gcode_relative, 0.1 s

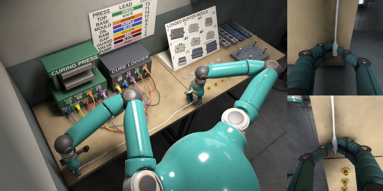R 377 -319 19, 0 -2 -100, 100 1 0, 9, tips 0 -14 146, 12 12 147, -12 12 147. L 370 392 19, -2 2 -100, -100 -1 2, 9, tips 0 13 147, 12 -13 147, -12 -13 147. Base. Camera -78 385 1025, 50 -38 -78, -56 -83 5

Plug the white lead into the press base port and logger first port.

T1 G91 G1 X3.7 Y4.6 Z8.3 A0.0 B0.1 C1.5 S0.0
T1 M100 (thumb) 0.0 4.3 -2.2
T1 M100 (index) 0.0 -3.3 -1.3
T1 M100 (middle) 0.0 -3.3 -1.3
T2 G91 G1 X3.9 Y-2.3 Z8.9 A0.0 B0.0 C-1.2 S0.0
T2 M100 (thumb) 0.0 -5.0 -1.8
T2 M100 (index) 0.0 2.2 -0.8
T2 M100 (middle) 0.0 3.9 -0.9
